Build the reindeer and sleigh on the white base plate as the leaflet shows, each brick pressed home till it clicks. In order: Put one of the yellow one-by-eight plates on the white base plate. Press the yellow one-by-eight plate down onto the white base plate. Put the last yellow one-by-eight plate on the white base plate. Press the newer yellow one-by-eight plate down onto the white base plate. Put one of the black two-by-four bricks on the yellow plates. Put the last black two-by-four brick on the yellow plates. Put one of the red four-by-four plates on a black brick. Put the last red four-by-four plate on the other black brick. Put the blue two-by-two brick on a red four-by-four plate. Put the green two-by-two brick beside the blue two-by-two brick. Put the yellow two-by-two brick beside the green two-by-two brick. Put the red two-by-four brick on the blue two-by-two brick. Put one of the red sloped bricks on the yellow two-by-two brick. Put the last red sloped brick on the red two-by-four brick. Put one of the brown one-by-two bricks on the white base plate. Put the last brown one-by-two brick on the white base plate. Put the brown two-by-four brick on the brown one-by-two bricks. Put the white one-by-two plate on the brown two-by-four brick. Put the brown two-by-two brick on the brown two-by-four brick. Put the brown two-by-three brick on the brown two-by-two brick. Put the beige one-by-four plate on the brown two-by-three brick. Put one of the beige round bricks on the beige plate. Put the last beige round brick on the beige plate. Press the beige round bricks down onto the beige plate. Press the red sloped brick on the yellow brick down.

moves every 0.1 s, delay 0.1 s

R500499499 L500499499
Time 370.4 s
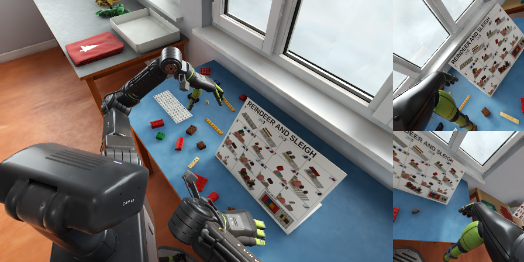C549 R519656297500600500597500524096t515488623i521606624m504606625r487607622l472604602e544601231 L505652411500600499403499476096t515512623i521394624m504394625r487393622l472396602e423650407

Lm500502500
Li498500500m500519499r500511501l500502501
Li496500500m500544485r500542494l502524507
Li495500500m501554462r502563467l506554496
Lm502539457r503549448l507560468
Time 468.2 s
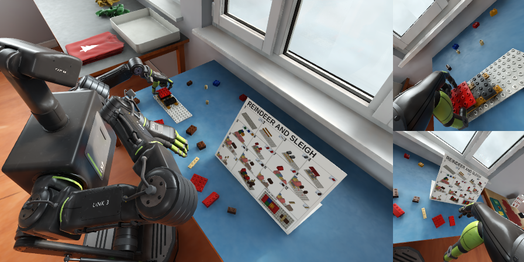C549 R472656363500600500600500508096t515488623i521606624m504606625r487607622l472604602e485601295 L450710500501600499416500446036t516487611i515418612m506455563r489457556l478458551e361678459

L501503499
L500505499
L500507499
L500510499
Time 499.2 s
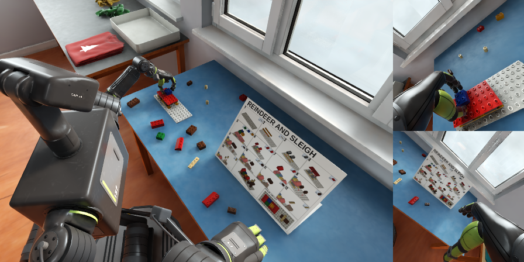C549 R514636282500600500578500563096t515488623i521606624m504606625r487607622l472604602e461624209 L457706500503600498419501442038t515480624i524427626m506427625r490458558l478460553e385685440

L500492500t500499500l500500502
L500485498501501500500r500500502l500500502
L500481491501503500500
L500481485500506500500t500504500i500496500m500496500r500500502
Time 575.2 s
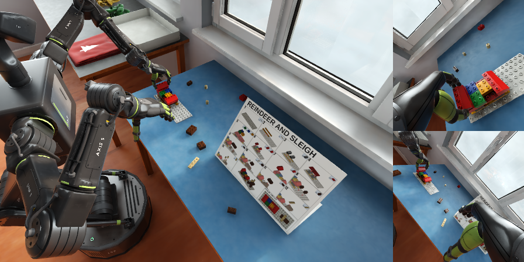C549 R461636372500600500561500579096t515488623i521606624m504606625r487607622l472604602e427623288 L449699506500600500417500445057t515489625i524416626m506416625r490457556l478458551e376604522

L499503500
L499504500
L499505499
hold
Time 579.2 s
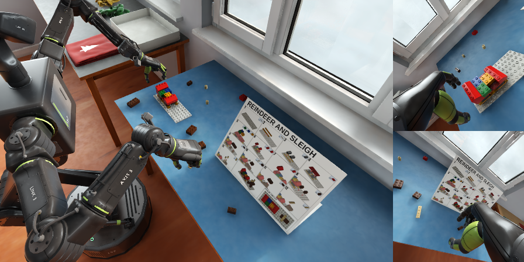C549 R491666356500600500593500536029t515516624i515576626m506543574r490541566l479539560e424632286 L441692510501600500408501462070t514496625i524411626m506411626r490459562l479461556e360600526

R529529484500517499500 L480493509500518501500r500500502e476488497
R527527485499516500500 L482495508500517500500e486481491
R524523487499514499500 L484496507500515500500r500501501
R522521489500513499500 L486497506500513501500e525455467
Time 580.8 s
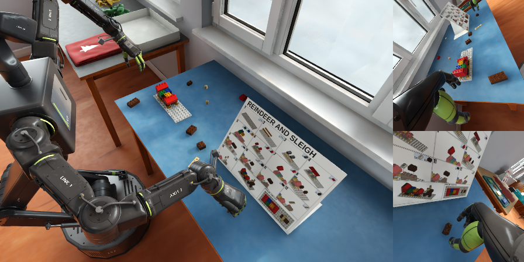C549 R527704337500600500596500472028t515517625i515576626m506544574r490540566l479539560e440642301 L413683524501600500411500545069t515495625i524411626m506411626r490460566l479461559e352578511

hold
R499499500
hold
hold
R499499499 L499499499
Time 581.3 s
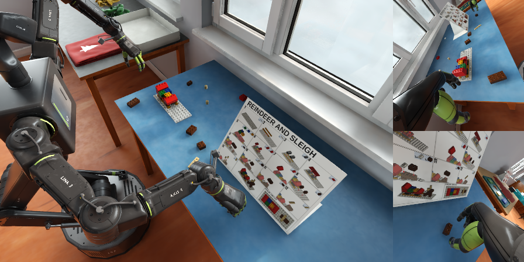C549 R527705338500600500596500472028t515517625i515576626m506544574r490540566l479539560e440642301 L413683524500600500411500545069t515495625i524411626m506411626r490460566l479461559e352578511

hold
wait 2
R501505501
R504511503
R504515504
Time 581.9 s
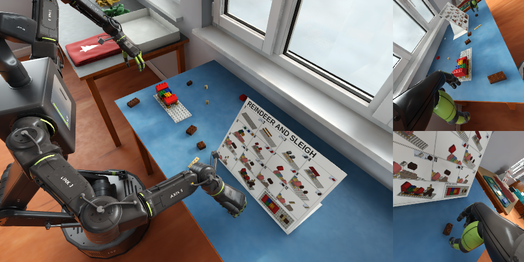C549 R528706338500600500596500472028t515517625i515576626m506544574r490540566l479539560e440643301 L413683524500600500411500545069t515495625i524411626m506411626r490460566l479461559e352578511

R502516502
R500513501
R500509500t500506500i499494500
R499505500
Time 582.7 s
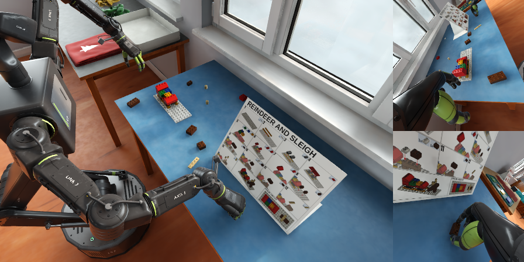C549 R529714339500600500596500472017t515524625i515569626m506543574r490540566l479539560e442647304 L413683524500600500411500545069t515495625i524411626m506411626r490460566l479461559e352578511

Rt500507498i501493498m500500499r500500499l500500499
R499496500t501513496i502487496m500500497r500500497l500500497
R499491500t501517495i502483495
R500485500m500500497r500500497l501500497
R500483500m500500497r500500497l501500497
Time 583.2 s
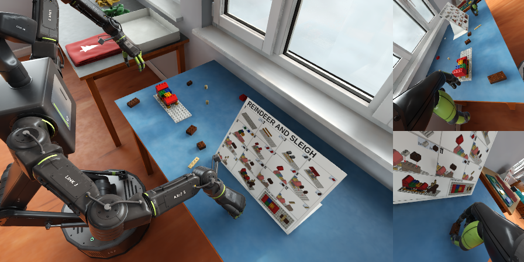C549 R529712339500600500596500472014t515526624i515567625m507544571r490540564l479539557e442646304 L413683524500600500411500545069t515495625i524411626m506411626r490460566l479461559e352578511

R499483500m500500497
R499485500m500500497r500500497l500500498
R499490500
Ri503484495m500500497r499500497l500500498
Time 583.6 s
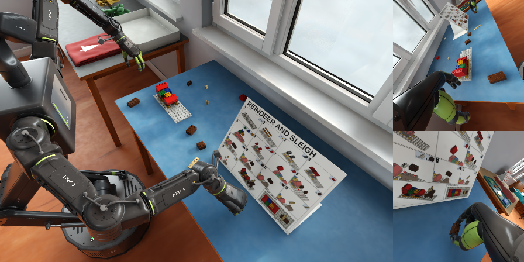C549 R529706339500600500596500472014t515526624i515567625m507544568r491540560l479539554e442644303 L413683524500600500411500545069t515495625i524411626m506411626r490460566l479461559e352578511

hold
Rm500500497r500501498l500501498
R499499501
R497495506500499500500
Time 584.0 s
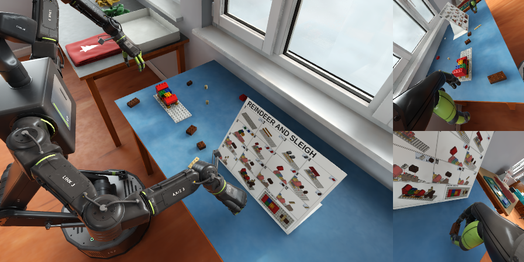C549 R529706339500600500596500472014t515526624i515567625m507544564r490541558l479540552e441644303 L413683524500600500411500545069t515495625i524411626m506411626r490460566l479461559e352578511

R493491514500498500500t502516496m500501499r499501499l500501499
R489491524500497499500e501496501
R485495533500495499500e503497504
R482498541500493500500r500502499l500501500e505499507
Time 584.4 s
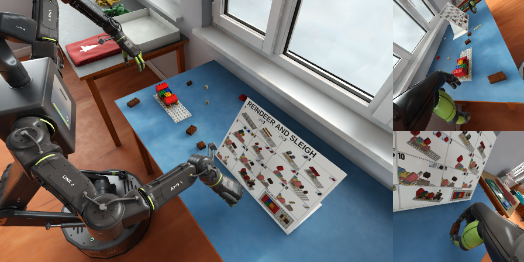C549 R525703346501600500597499476015t515526624i515567625m507545563r490542557l478541551e442643303 L413683524500600500411500545069t515495625i524411626m506411626r490460566l479461559e352578511

R480500546500493500500e507501510
R478501548500492500500e509502513
R478500548500491500500
R478500548500491500500
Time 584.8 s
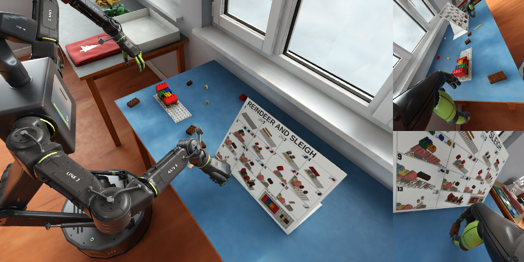C549 R516703366501600500599499487015t515526624i516567625m507545563r490543556l478542551e445643307 L413683524500600500411500545069t515495625i524411626m506411626r490460566l479461559e352578511

R478500549500491500500
R478501549500491500500
R478501548500490501500e512501525
R478500548500490500500e511500525
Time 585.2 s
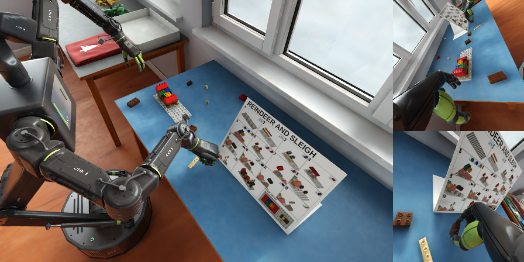C549 R507704388501600499600499501015t515526624i516567625m507545563r490543556l478542551e449645316 L413683524500600500411500545069t515495625i524411626m506411626r490460566l479461559e352578511

R479500548501490500500e511502529
R478501548501490500500
R478500548500490500500
R478500548500490500500
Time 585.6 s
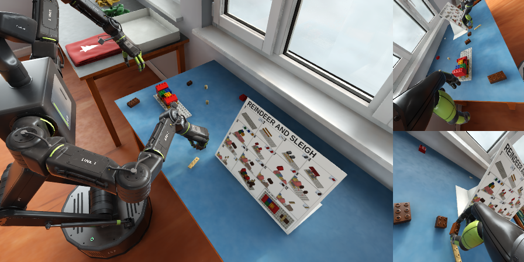C549 R497704409501600500599499516015t515526624i516567625m507545563r490543556l478542551e454646328 L413683524500600500411500545069t515495625i524411626m506411626r490460566l479461559e352578511

R478501548500490499500e507502537
R478500548500490499500
R478500548501491500500
R478500548501491500500
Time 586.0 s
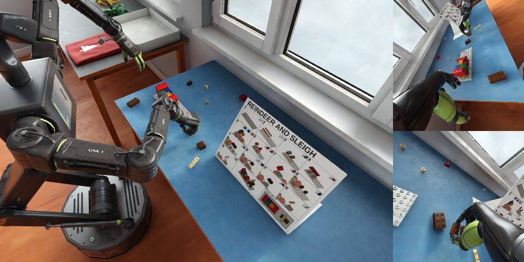C549 R488705431502600499595499531015t515526624i516567625m507545563r490543556l478542551e457648344 L413683524500600500411500545069t515495625i524411626m506411626r490460566l479461559e352578511

R478500547500491499500e498503541
R479500547500491499500e496501541
R479500547501491500500e494501541
R479501544501492500500e492502540
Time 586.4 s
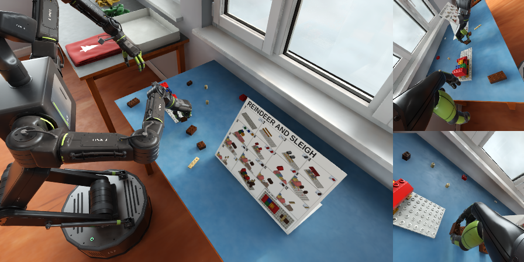C549 R478706452502600500590498543015t515526624i516567625m507545563r490543556l478542551e456649361 L413683524500600500411500545069t515495625i524411626m506411626r490460566l479461559e352578511

R481500541500493500500e490502538
R483500536500494500500e489503534
R485501530501495499500e490501529
R488502525501496499500
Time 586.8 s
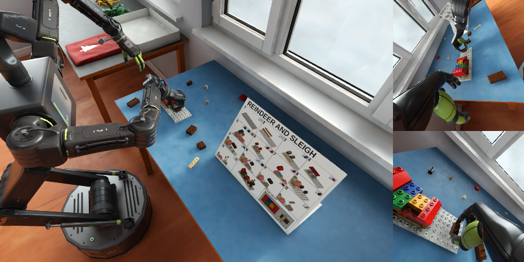C549 R470706469502600499585499552015t515526624i516567625m507545563r490543556l478542551e452650377 L413683524500600500411500545069t515495625i524411626m506411626r490460566l479461559e352578511

R491504519
R494506511501499500500
R497507505
R499505501
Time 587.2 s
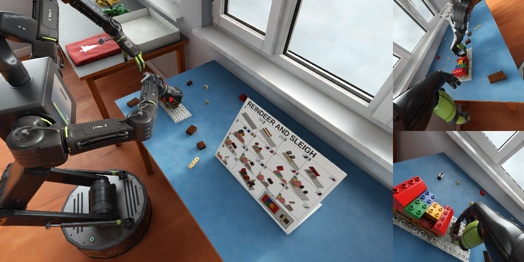C549 R467709477502600500584498555015t515526624i516567625m507545563r490543556l478542551e448651385 L413683524500600500411500545069t515495625i524411626m506411626r490460566l479461559e352578511

hold
hold
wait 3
R500498498
R500498497
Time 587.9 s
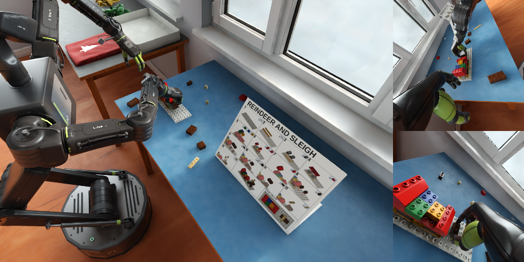C549 R467710477502600501584498555015t515526624i516567625m507545563r490543556l478542551e448652386 L413683524500600500411500545069t515495625i524411626m506411626r490460566l479461559e352578511

hold
R500499499
R500499499499500500500
hold
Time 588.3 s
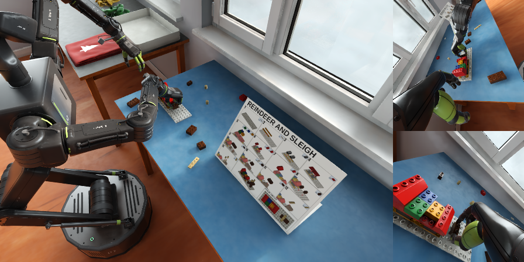C549 R467710477502600501584498555015t515526624i516567625m507545563r490543556l478542551e448652385 L413683524500600500411500545069t515495625i524411626m506411626r490460566l479461559e352578511

R499500500500500500500
R499501500501500501500t503517496
R499502500
R500502499
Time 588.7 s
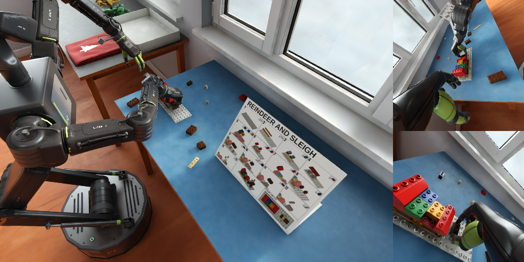C549 R467711477501600500584499555015t515526624i516567625m507545563r490543556l478542551e448652386 L413683524500600500411500545069t515495625i524411626m506411626r490460566l479461559e352578511

R499503499
R499503499e497508502
R499503499e497509500
R499505498e497509501
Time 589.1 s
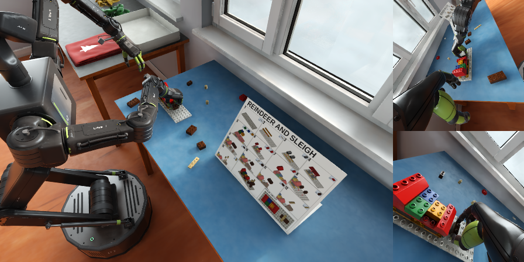C549 R467712477501600500584499555015t516526624i515567625m507545563r490543556l478542551e447654386 L413683524500600500411500545069t515495625i524411626m506411626r490460566l479461559e352578511

R500507498e497508501
R500507498
R499505498
hold
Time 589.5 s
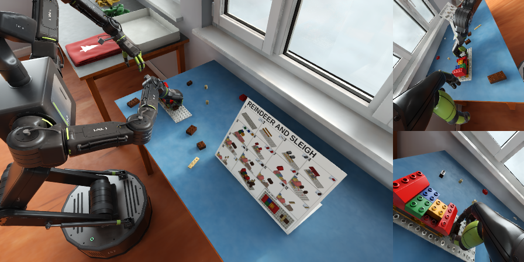C549 R467713477501600501583498555015t516526624i516567625m507545563r490543556l478542551e446656386 L413683524500600500411500545069t515495625i524411626m506411626r490460566l479461559e352578511

hold
L501499499
Rt501516496i502485496 L503499500500500499500
L507499501501498497500
L511500502503496495500
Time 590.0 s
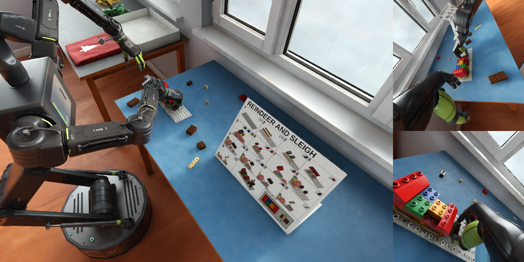C549 R467713477501600501584498555015t516526624i516567625m507545563r490543556l478542551e446656386 L414683524501600500411501545069t515495625i524411626m506411626r490460566l479461559e352578511

L516499504504495493500
L520498506504493491500
L522497507504491490500
L523496508505489490500
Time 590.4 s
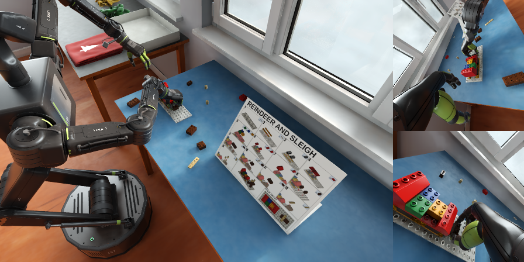C549 R467713477501600501584498555015t516526624i516567625m507545563r490543556l478542551e446656386 L422683527512599506407509537069t515495625i524411626m506411626r490460566l479461559e348581515

L523494510505487490500
L520492512505485491500
L517492512504484493500
L513492512503484494500e481529515
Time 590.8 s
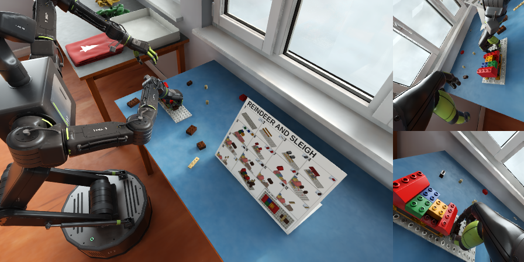C549 R467713477501600501584498555015t516526624i515567625m507545563r490543556l478542551e446656386 L431681532523596517404520518069t515495625i524411626m506411626r490460566l479461559e341590521

R500505498 L509492511502483496500e478536516
L503493509500483499500e478540515
L498495506499484501500e481542513
L495496503497485503500e485543511
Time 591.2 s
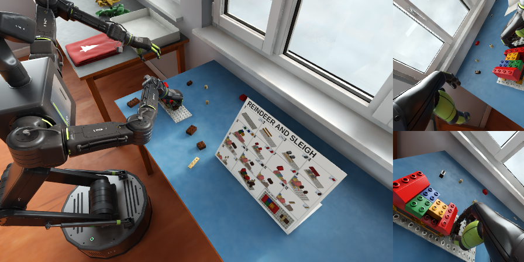C549 R467713477501600501584498555015t516526624i515567625m507545563r490543556l478542551e446657386 L434678537521595523403523494069t515495625i524411626m506411626r490460566l479461559e332604527

L492498500495487505500e488544509
L490499495494490506500e490547507
L489500492493492506500e495548505
L490501490493494506500e498547502
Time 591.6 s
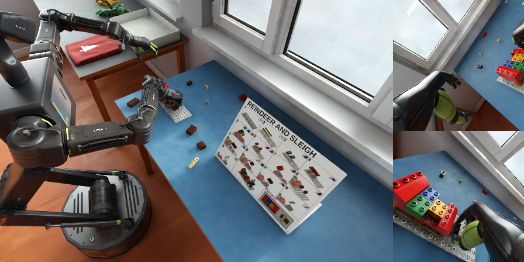C549 R467713477501600501584498555015t516526624i515567625m507545563r490543556l478542551e446657386 L430678536511598518404515475069t515495625i524411626m506411626r490460566l479461559e327624532

L492502488493497506500e503546500
L494502487493499505500e505540499
L497502488494499503500e508536497
L499502489495500503500e509532497
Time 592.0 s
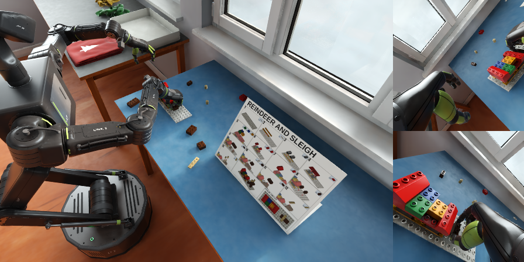C549 R467713477501600501584498555015t516526624i515567625m507545563r490543556l478542551e446656386 L426679530503600507405505470069t515495625i524411626m506411626r490460566l479461559e327643532

L501499491496501502500e510524497
L501500491497501501500e508519497
L502499492498501501500e508516497
Le506510498
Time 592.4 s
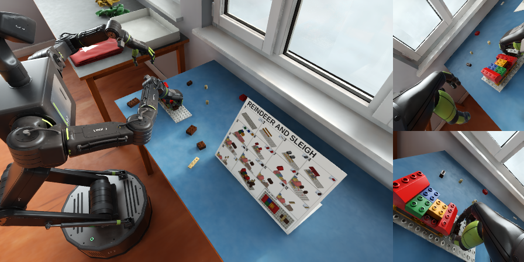C549 R467713477501600501584498555015t516526624i515567625m507545563r490543556l478542551e446657386 L426679526501600501404501471069t515495625i524411626m506411626r490460566l479461559e331654531

L501500497499500500500
hold
L500499499
hold
Rt500517496
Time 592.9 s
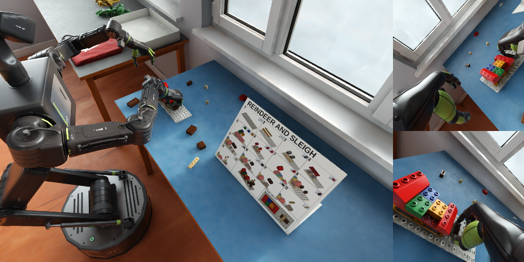C549 R467713477501600501584498555015t516526624i515567625m507545563r490543556l478542551e446657386 L427680525500600500404500471069t515495625i524411626m506411626r490460566l479461559e333657530

hold
hold
L501499499
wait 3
Lm500501499
Lt500504500i498495500m500514495
Lt500510500i495489500m499535480
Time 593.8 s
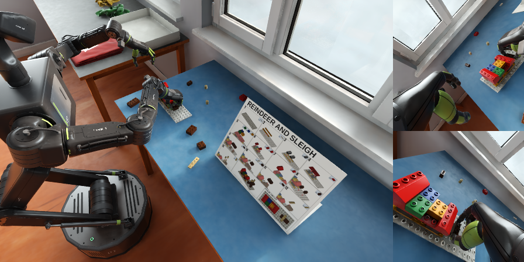C549 R467713477501600501584498555015t515526624i515567625m507545563r490543556l478542551e446657386 L427680525500600500404500471069t515495625i524411626m506412626r490460566l479461559e333657530

Lt500514499i494488499m500539463
Lt500513499i493489498m501527460
Li496494498
Lt500503499
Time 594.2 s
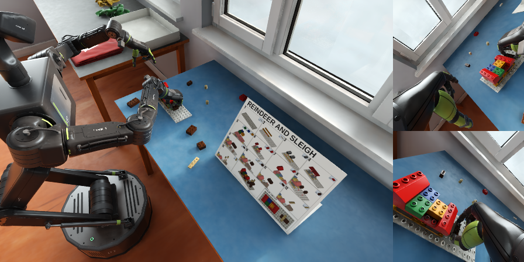C549 R467713477501600501584498555015t515526624i515567625m507545563r490543556l478542551e446657386 L427680525500600500404500471069t515510624i517397625m506454588r490460566l479461559e333657530

Lm500500494
hold
hold
hold
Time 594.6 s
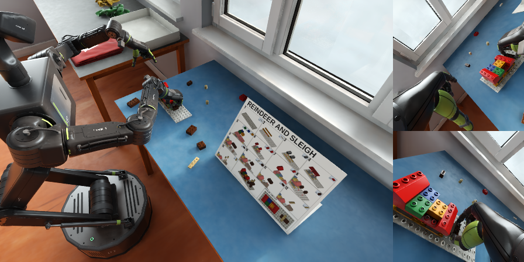C549 R467713477501600501584498555015t515526624i515567625m507545563r490543556l478542551e446657386 L427680525500600500404500471072t515512623i515394624m506456575r490460566l479461559e333657530

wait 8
R500501498 L508502500500498500500t501496501i500504501
R500498498t500513497i501489497 L517505501500497500500t501486502i500518502
Rt500504499i500496499 L524508501500495500500t500485501
R500498498t500499500i500501500 L529510501500493500500i500513500
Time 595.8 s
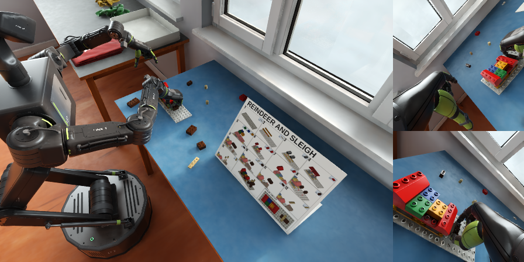C549 R467713477501600500584499555015t515526624i515567625m507545563r490543556l478542551e446656386 L430681526500600500405500469064t515508624i515402625m506456575r490460566l479461559e337659530

R499491498t500497500i500503500 L535511501500491500500i500511500
R499484497t500496500i500503500 L539512502501490500500t500499498i500511500
R499478492 L542514502501489500500t500497498i500505500
R498476483m500499504r500498503l501498502 L543515502500488499500t500490500i500504500
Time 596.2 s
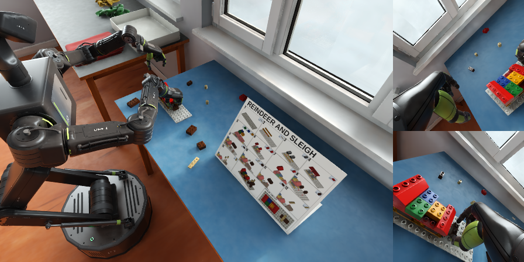C549 R467710477501600501584499555020t515523624i515570625m507545563r490543556l478542551e447655385 L446686527499600500409499458043t515496625i515420626m506456575r490460566l479461559e354668526

R498478471500498500500i500501500m500499507r500499503l500499503 L544515502501487499500t500488500
R497482461500496500500m500499507r500498506l501498505e516491462 L543515503501487499500t500497500i500505499m500500499
R497486453500496501500i500501500m500500506r500500504l500499504e515491455 L541514502501488499500t501488499i501515498m500500497r500499498l500499499
R496488449499496501500m500500504r500500502 L538514502500490499500t500498500i500503500m501500500r499500500l500500501
